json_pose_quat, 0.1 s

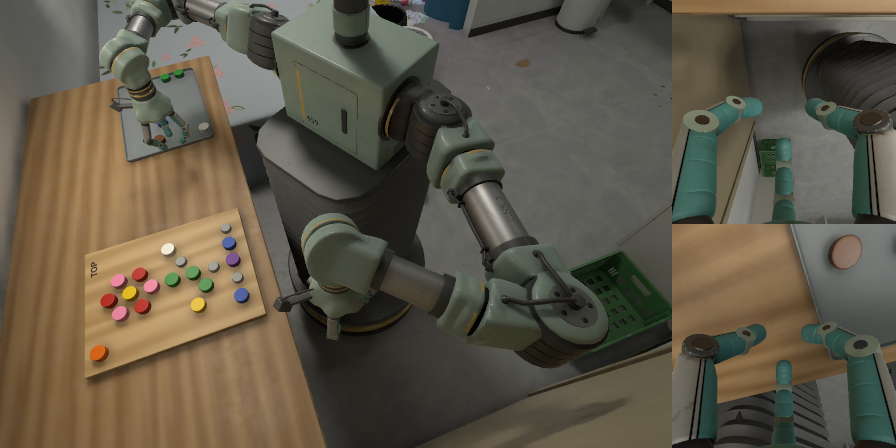R 291 -418 860, 0 1 -100, -98 -19 0, 41, tips 0 -28 146, 24 14 146, -25 14 146. L 366 257 914, 0 0 -100, 2 -100 0, 48, tips 0 32 146, 28 -16 147, -27 -16 147. Base. Camera 521 420 1574, -37 -37 -85, -66 75 -4
{"right": {"position": [0.291, -0.418, 0.860], "rotation": [0.001, -0.770, 0.638, 0.003], "gripper": 0.041, "thumb": [0.000, -0.028, 0.146], "index": [0.024, 0.014, 0.146], "middle": [-0.025, 0.014, 0.146]}, "left": {"position": [0.366, 0.257, 0.914], "rotation": [0.001, 1.000, 0.011, 0.002], "gripper": 0.048, "thumb": [0.000, 0.032, 0.146], "index": [0.028, -0.016, 0.147], "middle": [-0.027, -0.016, 0.147]}, "base": [0.000, 0.000, 0.000]}

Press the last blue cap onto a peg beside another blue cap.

{"right": {"position": [0.271, -0.488, 0.860], "rotation": [-0.002, -0.815, 0.579, 0.000], "gripper": 0.040, "thumb": [0.000, -0.029, 0.146], "middle": [-0.024, 0.014, 0.146]}, "left": {"rotation": [0.002, 1.000, 0.011, 0.002], "thumb": [0.000, 0.033, 0.146], "index": [0.028, -0.016, 0.146], "middle": [-0.028, -0.016, 0.146]}}
